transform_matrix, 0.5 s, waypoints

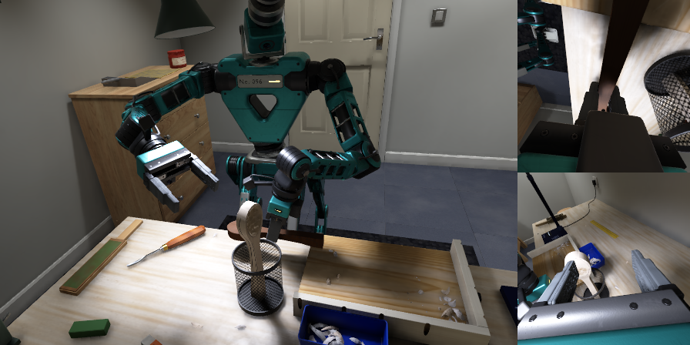R 678 47 289, 41 83 -37, 90 -44 0, 83. L 507 145 78, 0 -27 -96, 100 -1 0, 19. Camera 1149 351 608, -83 -30 -47, -30 95 -8
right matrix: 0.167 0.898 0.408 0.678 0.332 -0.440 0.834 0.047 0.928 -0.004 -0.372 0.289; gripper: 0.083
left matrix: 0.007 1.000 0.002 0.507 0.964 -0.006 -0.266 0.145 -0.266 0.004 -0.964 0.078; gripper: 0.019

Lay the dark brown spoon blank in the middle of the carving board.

right matrix: 0.167 0.897 0.408 0.678 0.333 -0.441 0.834 0.047 0.928 -0.003 -0.372 0.289
left matrix: -0.362 0.927 0.100 0.524 0.893 0.376 -0.249 0.301 -0.269 -0.001 -0.963 0.098; gripper: 0.000
